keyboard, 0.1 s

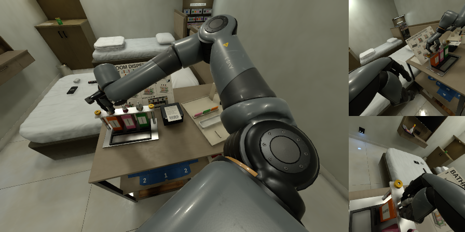R -317 398 403, 0 100 0, -83 0 56, 26, tips 15 24 123, 25 67 125, 6 67 124, -13 41 59. L -629 260 149, 34 94 6, -15 12 -98, 12, tips 17 -26 124, 25 -67 125, 6 -44 75, -13 -40 66. Base. Head -38 48. Camera 564, 0 74 67, 100 0 0

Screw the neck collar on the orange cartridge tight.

R> a1 e11 x14
